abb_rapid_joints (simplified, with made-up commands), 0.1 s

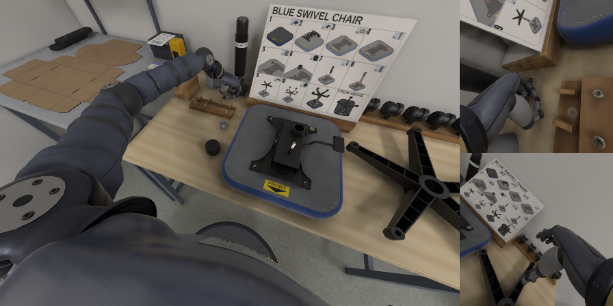R joints 59 86 -29 110 94 -62 5, 510 -386 276, 33 12 -94, 88 32 35, 94, tips 15 -8 124, 21 101 125, 4 101 125, -13 102 122, -27 99 105. L joints 74 39 -74 63 91 -54 -36, 698 242 0, 10 8 -99, -63 78 0, 3, tips 18 -33 106, 19 -59 108, 7 -44 65, -10 -42 58, -22 -41 52. Torso joints 472. Base. Head 21 57. Camera 116 25 470, 51 20 -84, 36 -93 0
T_ROB_R: MoveAbsJ [59.2,85.9,-29.1,110.1,93.8,-62.0,5.4], v10, fine, tool0;
T_ROB_R: g_MoveTo 93.9;
T_ROB_R: Set_thumb [15.3,-7.8,124.4];
T_ROB_R: Set_index [20.9,101.0,125.5];
T_ROB_R: Set_middle [3.7,101.3,125.0];
T_ROB_R: Set_ring [-12.7,101.6,121.6];
T_ROB_R: Set_little [-27.4,99.3,105.0];
T_ROB_L: MoveAbsJ [74.1,38.7,-74.0,62.5,91.2,-54.4,-36.2], v10, fine, tool0;
T_ROB_L: g_MoveTo 2.9;
T_ROB_L: Set_thumb [17.8,-33.5,106.2];
T_ROB_L: Set_index [18.7,-58.6,108.1];
T_ROB_L: Set_middle [6.6,-44.2,64.8];
T_ROB_L: Set_ring [-10.2,-41.5,57.8];
T_ROB_L: Set_little [-21.7,-41.3,52.0];
Set_torso [471.6];
Set_base [0.0,0.0,0.0];
Set_head [20.9,56.7];

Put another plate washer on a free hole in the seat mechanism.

T_ROB_R: MoveAbsJ [59.1,86.1,-29.1,110.2,93.8,-61.8,5.4], v10, fine, tool0;
T_ROB_R: g_MoveTo 94.0;
T_ROB_R: Set_thumb [15.1,-8.0,124.6];
T_ROB_R: Set_index [21.0,101.0,125.5];
T_ROB_R: Set_middle [3.7,101.1,125.1];
T_ROB_R: Set_little [-27.7,100.9,104.2];
T_ROB_L: MoveAbsJ [76.1,40.7,-75.4,66.4,90.2,-55.2,-31.9], v200, fine, tool0;
T_ROB_L: g_MoveTo 0.0;
T_ROB_L: Set_thumb [18.3,-36.4,104.9];
T_ROB_L: Set_index [19.3,-54.7,106.3];
T_ROB_L: Set_middle [6.6,-44.2,64.7];
T_ROB_L: Set_ring [-10.5,-41.8,57.6];
T_ROB_L: Set_little [-21.2,-40.6,52.4];
Set_torso [472.4];
Set_head [20.7,56.7];
